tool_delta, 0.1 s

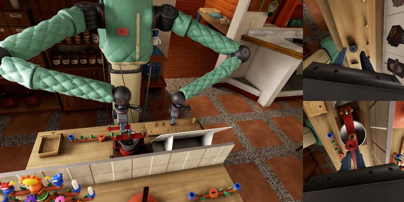R -92 703 602, 0 100 0, 20 0 -98, 15. L 235 906 863, 0 100 0, -26 0 -97, 42. Base. Camera 975, 6 65 76, 100 -9 0

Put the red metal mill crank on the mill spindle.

R505503501500500500492 L500500500 B500500500
